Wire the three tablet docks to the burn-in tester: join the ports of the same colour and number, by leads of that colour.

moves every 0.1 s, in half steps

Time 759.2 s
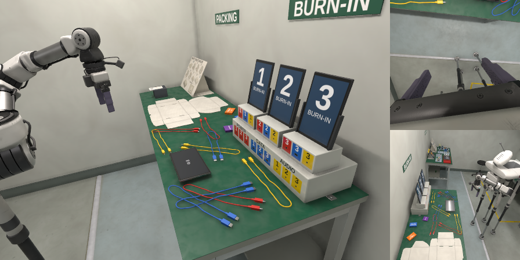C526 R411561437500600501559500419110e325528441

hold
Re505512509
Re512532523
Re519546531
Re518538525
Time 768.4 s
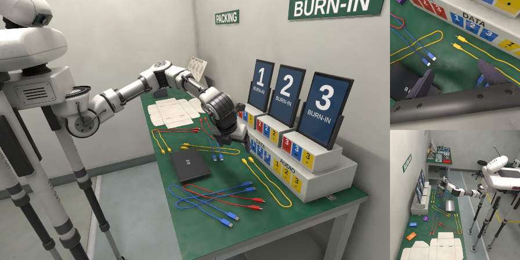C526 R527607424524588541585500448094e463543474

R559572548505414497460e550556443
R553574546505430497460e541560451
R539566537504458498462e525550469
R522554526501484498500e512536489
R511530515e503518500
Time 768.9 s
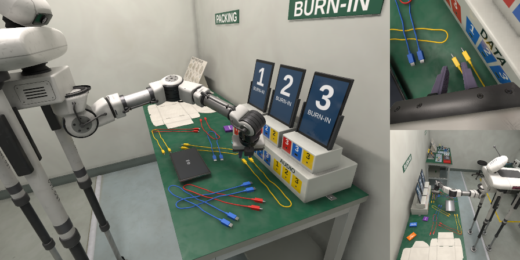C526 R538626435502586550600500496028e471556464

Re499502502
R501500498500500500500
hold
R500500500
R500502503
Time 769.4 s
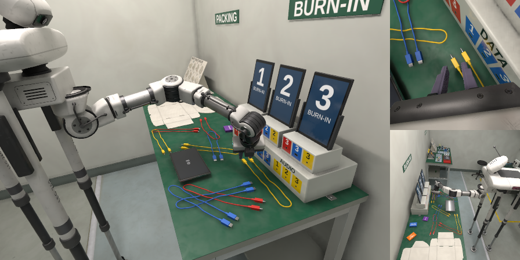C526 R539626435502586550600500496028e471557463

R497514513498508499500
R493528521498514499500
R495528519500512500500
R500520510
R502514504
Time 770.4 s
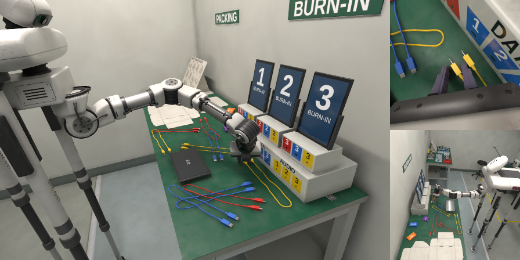C526 R538634439506586550599500489027e470561468

hold
hold
R499510502499500502473
hold
hold
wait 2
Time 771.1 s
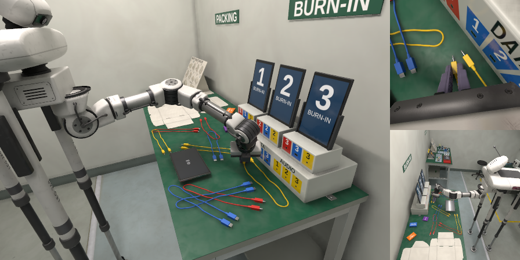C526 R538634439506586550599499489011e470561468

hold
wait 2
R498490496
R501470486499502502500e504480493
R507448459500516500500e506464484
R510440431500534500500e509458474
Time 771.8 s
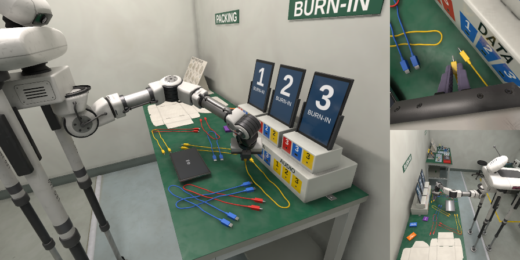C526 R539627434510587549598500481011e470557466

R512450406500556500500
R515464393500570500500
R516478386500578500500e509484476
R518488383500580500500e510484472
R522498381498580499500e513494469
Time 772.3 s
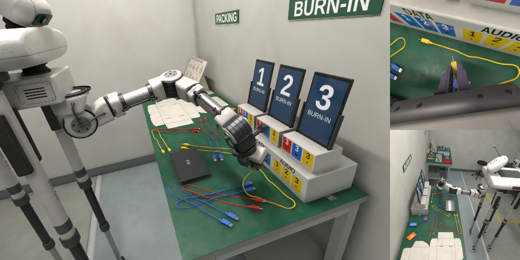C526 R544620405537586534567501426011e473551459

R525508381498576499500e513510472
R535520391497564500500e519524461
R544530409500548500500e520528454
R545534442500528500500e517528457
R537530474
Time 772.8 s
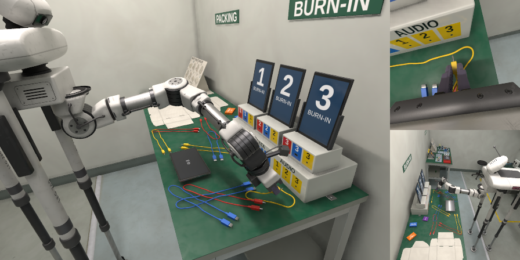C526 R553626383548587515529501404011e477556449

R524518496
hold
hold
hold
hold
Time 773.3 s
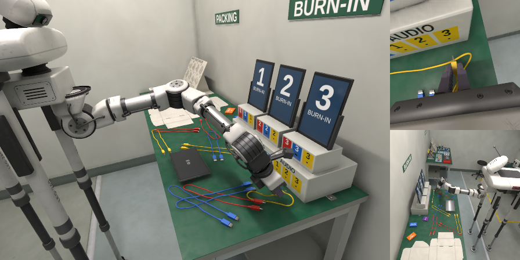C526 R555628383548587515529500404011e478558447

R513492503499500502500
R525486505
R531490507
R528498507
R521500507
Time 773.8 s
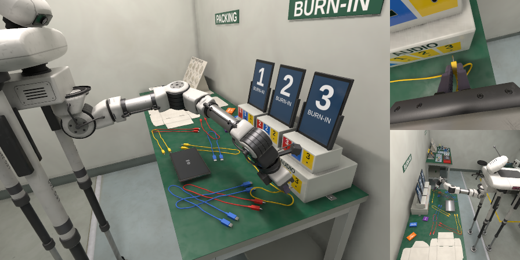C526 R561626384547587514529500404011e478559445

R515498504
R513500503
R512500502
R513500503
R513500503e502494491
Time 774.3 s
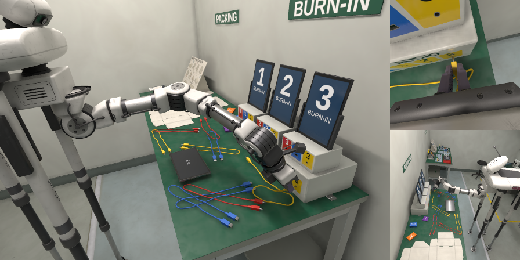C526 R564626385547587514529500404011e479560444

R515500504e502494491
R517498504e502498491
R517500504e501506496
R519500505498500499500
R523500506
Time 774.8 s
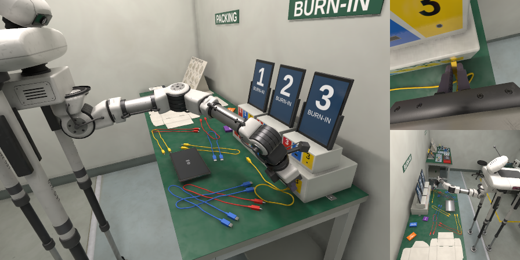C526 R567626386545588514530500405011e479560442

R523500506
R522500505
hold
hold
R510500503
R500500500
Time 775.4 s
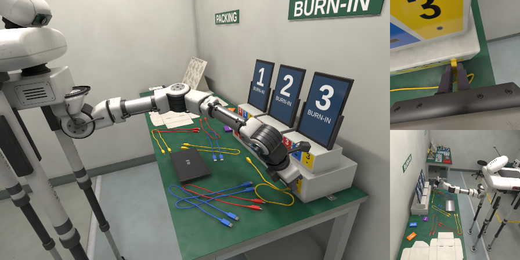C526 R567626386545588514530500404011e479560442

R498500499
hold
hold
R498498499500500500510
hold
hold
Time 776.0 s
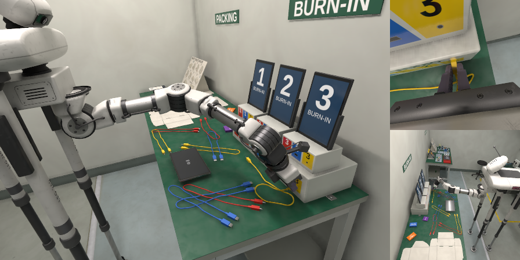C526 R567626386547587514530500404015e479560443

hold
hold
hold
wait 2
R489482504
R474464512500496500500
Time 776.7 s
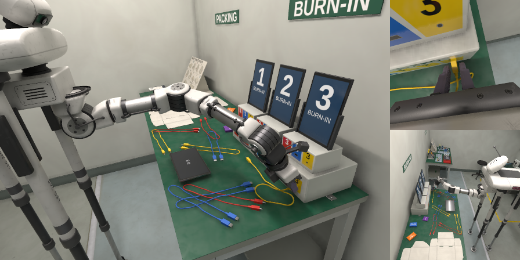C526 R566625386547587514529500404021e479559444

R457450543501482498500e483458546
R446452575501466498500e477450556
R442468605502448501500e473460561
R444486622502434501514e474476557
R450502630502428501500e475486552
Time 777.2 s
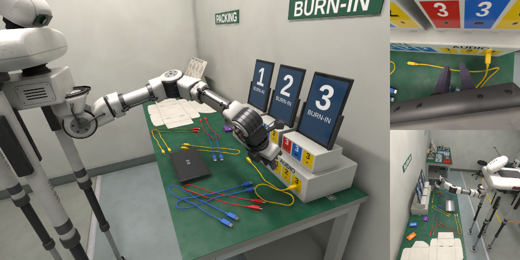C526 R553615406540587529560500420021e473550457

R456514629500430500500e478496549
R463528624500438500500e478508549
R468540611502452501500
R478544580502472501500
R489540548502488501500
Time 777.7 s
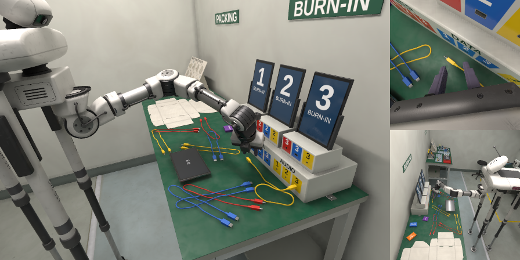C526 R544622435522587545590500456035e467552470

R497526523
hold
hold
hold
R504516508500496500500
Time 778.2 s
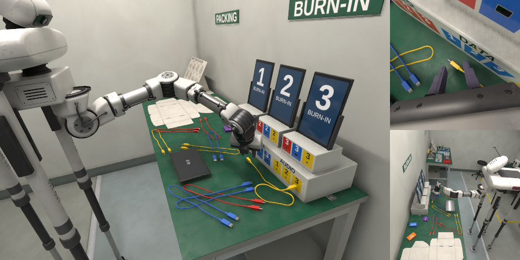C526 R543626438521587545590500457035e467554471

R506530518500494500500
R506536518e502516501
R504530511e504512498
R503522505e500506500
R500518503
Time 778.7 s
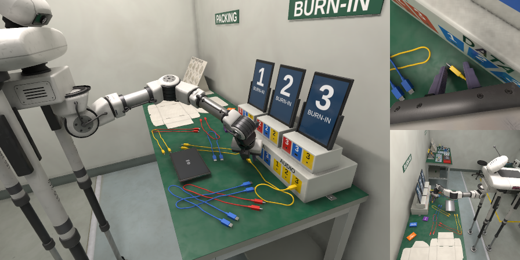C526 R544634441520587546592500460035e467558471

R502512501
R500508500
hold
R500506500500498500500
R500506500500498500465
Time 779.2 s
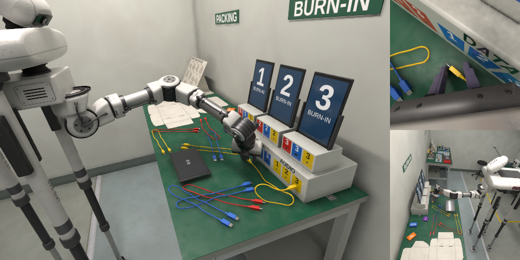C526 R544634441520586546592500460035e467558471

R500506500500500500500
hold
hold
hold
hold
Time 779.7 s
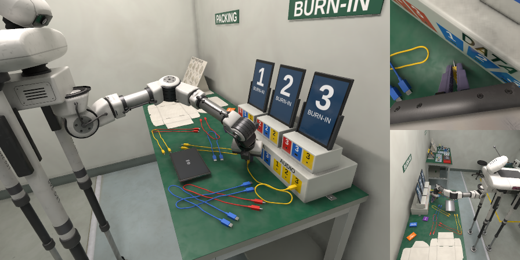C526 R545634441521586546592499460009e468558471

hold
hold
R500486497
R502462488499502502500
R506434464500512500500
R510422438500524500500e507458479
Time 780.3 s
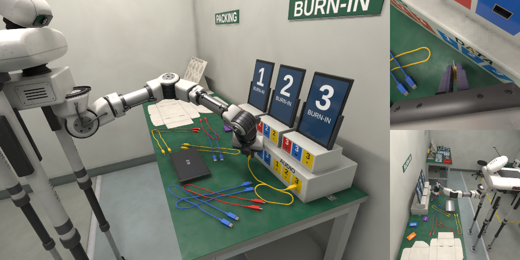C526 R545625436523587545589500455009e467555470

R515424412500540500500e508452471
R518432396500552500500e508462471
R517444385500558500500e512476466
R521450380500560500500e515478460
R526458377500560500500e517484454
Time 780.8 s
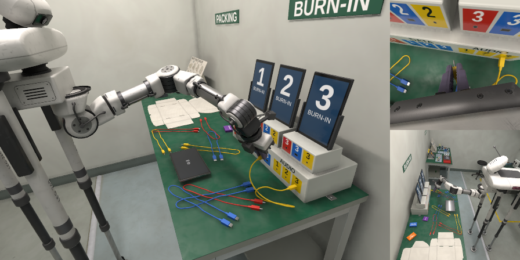C526 R550611411539587532563500422009e471547462

R532464376498558499500e521496450
R541474386498548499500e525504438
R551484403498536499500e526514433
R555492436500520500500e521516440
R547500471e514516457
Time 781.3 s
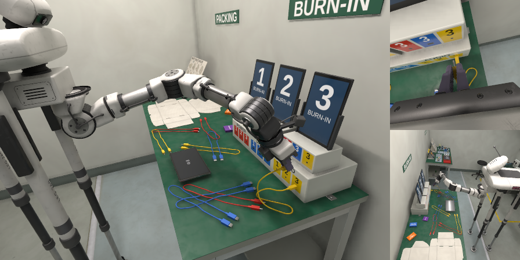C526 R562604384548587515529500404009e476548446

R529504493e505506478
Re501500493
hold
hold
R512494507501500496500
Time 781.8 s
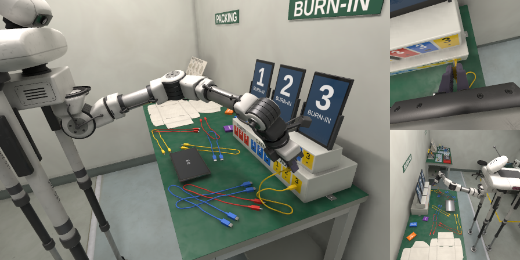C526 R565605384548586515529500404009e477548443

R525490510501500493500
R530494511
R525498507500500497500
R519500505
R513498503
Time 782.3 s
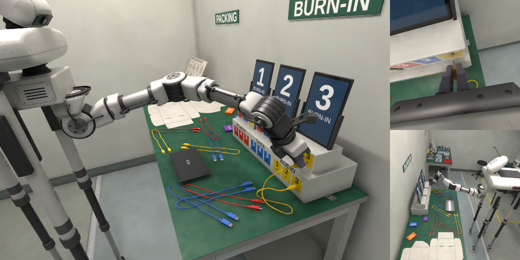C526 R571604386551585515529500404009e478550442

R512500502
R510500503
R510500503
R513500503
R515500504
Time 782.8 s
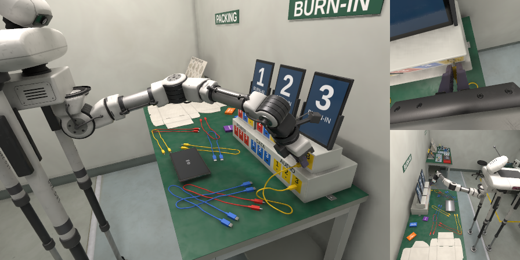C526 R573604387550585515529500404009e478551440

R516498506
R515498504
hold
hold
R504498501
R500498500501500496510
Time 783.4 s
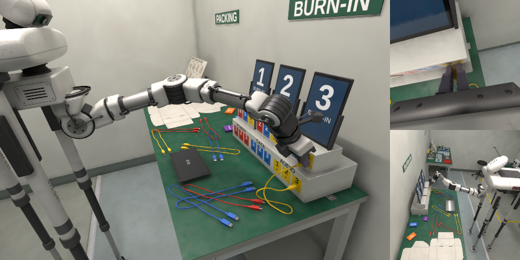C526 R574604387550585515530500404009e479551439

R500498500500500497508
hold
hold
hold
R491502498
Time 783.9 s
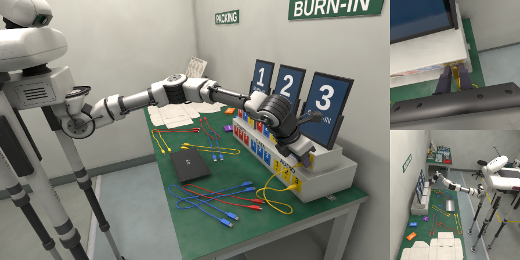C526 R574603387551585515530499404017e479551440

R483500496500500500483
R485500496
hold
hold
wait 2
R500498500e501490493
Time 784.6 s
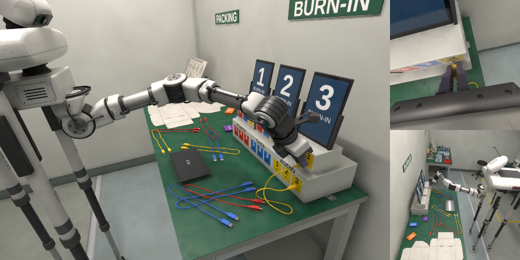C526 R573604387551584515529499404009e478551441

R506498502e502494491
R510498503
R516500506
R519500505
R521500507
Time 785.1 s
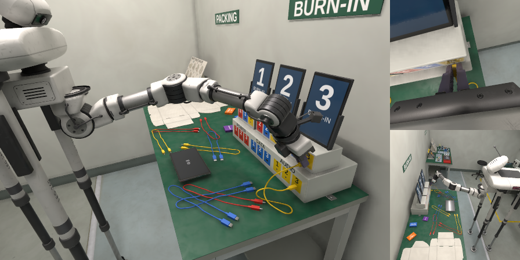C526 R574604387549586515530500404009e478551439

R521500507501500496500
hold
hold
R504500501
R491498498
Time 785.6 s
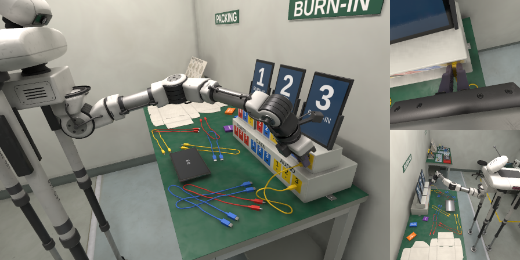C526 R574604387550585515530500405009e479551439

R481498495
R468498492
R456500487499500504500
R452504486499500507500e495488512
R460508488499498507500
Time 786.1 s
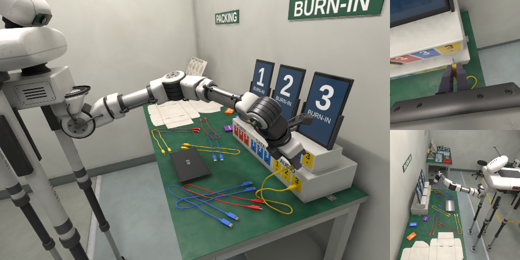C526 R567604385550585515529499404009e477549443

R465510489498498506500
R476506491
hold
hold
hold
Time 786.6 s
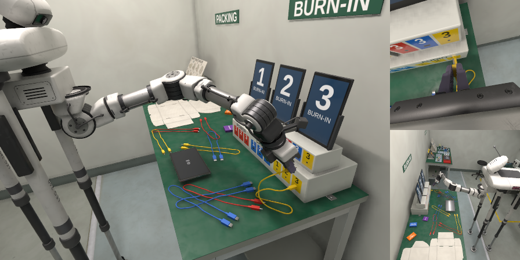C526 R563605384548586514530499405009e477549444

R519500505501502498500
R535502511
R538504513501500498500
R528504510
R515500504501500498500
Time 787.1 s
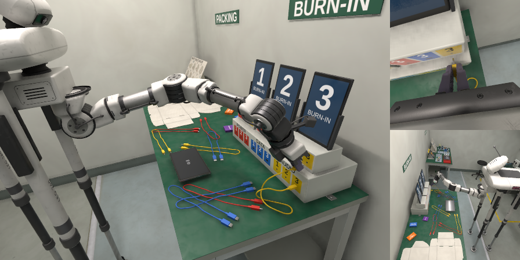C526 R570606386549586515530500404009e478551442

R504500501
hold
R500500500
hold
R503500500
R506500502
R507500501
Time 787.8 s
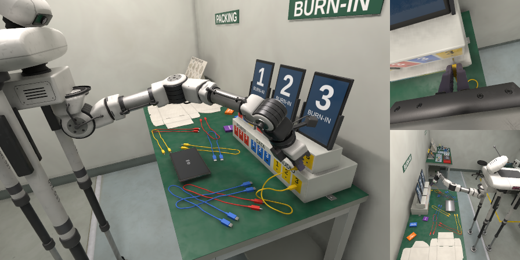C526 R571606386549586515529500404009e478551441

R507500501
R507500501e499494494
R507500504
R500500500
hold
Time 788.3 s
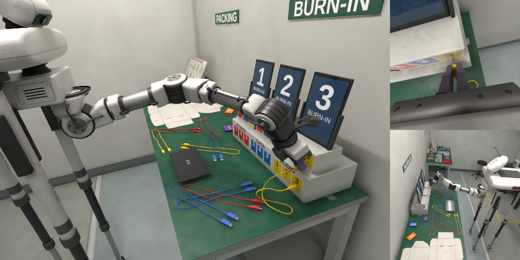C526 R571606386549586515529500404009e478551440

R499500502
hold
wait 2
R500498500
R496494499
R493488499
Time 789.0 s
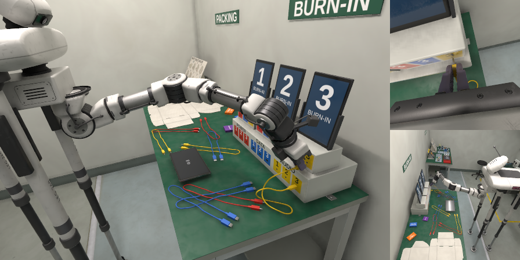C526 R571605386549586515529500404009e478551441

R494488498
R498490499
R506496499
R510498503
R509500502
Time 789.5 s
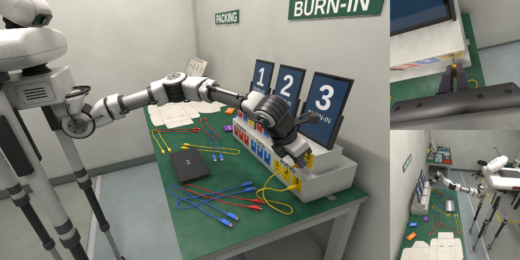C526 R571604386549586515529500404009e478550440

R507500504
R506500502
R506500502
R506500502
R506500502500500497500
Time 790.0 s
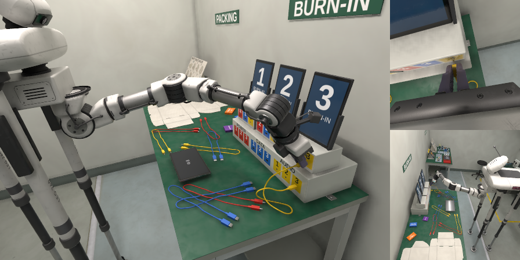C526 R572603387549586515529500404009e478550440

hold
hold
R510500503
R515500504
R519500505
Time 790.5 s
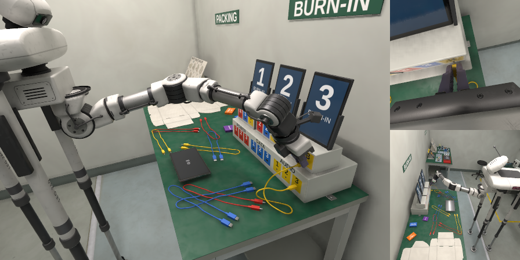C526 R573604387549586515530500404009e479551439

R516500506
R516500506
hold
hold
R506500502
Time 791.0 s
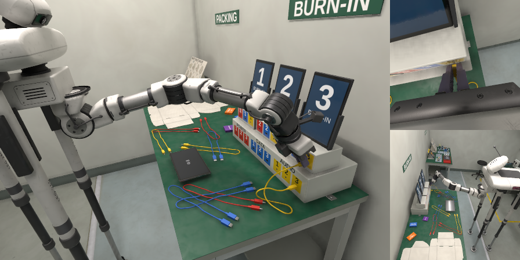C526 R574603387548586515530500405009e479551438

R500500500501500496510
R500500500501500496508
R500500500
hold
hold
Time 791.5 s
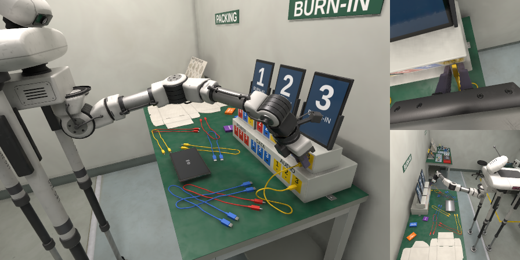C526 R574604387550585515530500405017e479551440

hold
hold
R496500499
R491500498500500500483
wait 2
R496500499
hold
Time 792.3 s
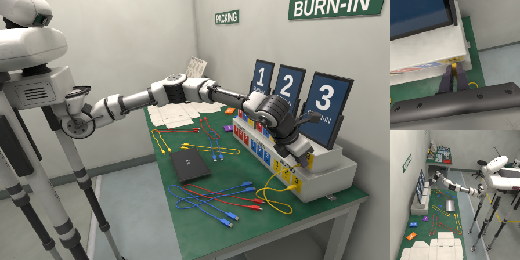C526 R573604387550585515529500404009e478551440

hold
R500500500
R504500501
R510500503
R515500504
R521500507
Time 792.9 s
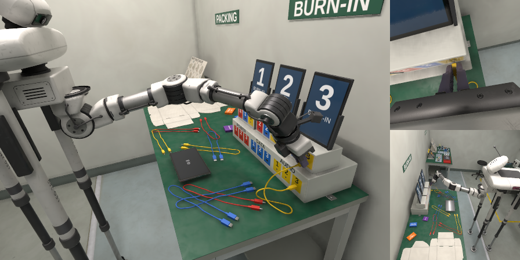C526 R573603387548586515530500405009e479551439

R525500507
hold
hold
R506500502
R500502500
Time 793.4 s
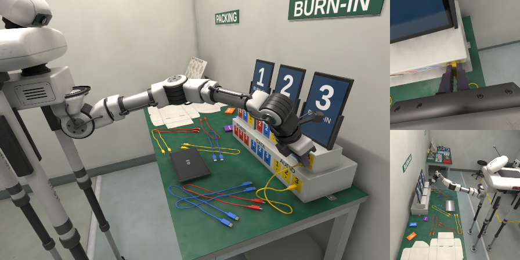C526 R574603387549586515530500405009e479552438

R497500500
hold
hold
R497500500499500502512
hold
hold
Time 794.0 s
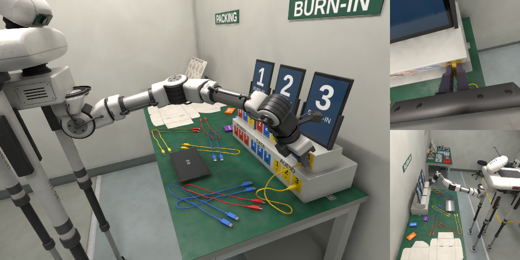C526 R574604387550585515529499404009e479552440

R497500500502500501500
hold
hold
hold
hold
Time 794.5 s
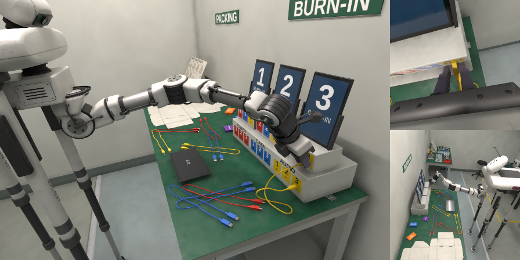C526 R574604387550585515529500404021e479552440

R494482498e497482500
R484462497
R462440502
R437440508
R412466519499502502500e470458571
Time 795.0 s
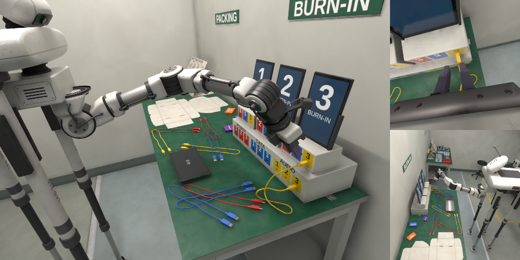C526 R564592388550585515529500404021e476544445

R398506530500504503503
R397546537500506503500
R404572538
R414588538499504504500e473520568
R422594535499504504503
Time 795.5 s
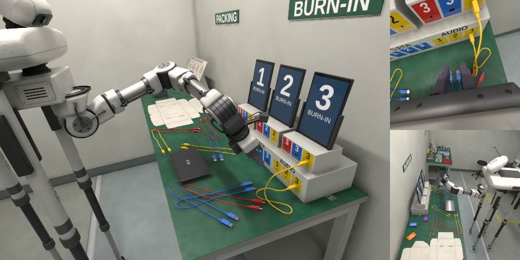C526 R540607397549586513525500403024e468544466

R432592532500504503500
R443588528e483536543
R465572520499502502500e490528525
R483554512
R495528506
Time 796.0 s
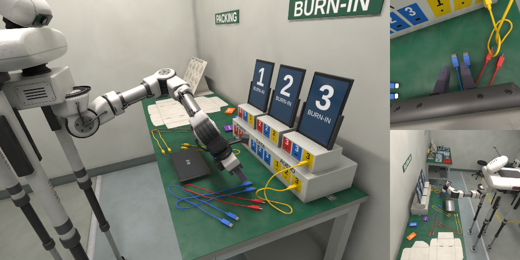C526 R530624402549587511523500403024e464551474

R499510502
R500500500
hold
R502502501
R510514503
R517528504
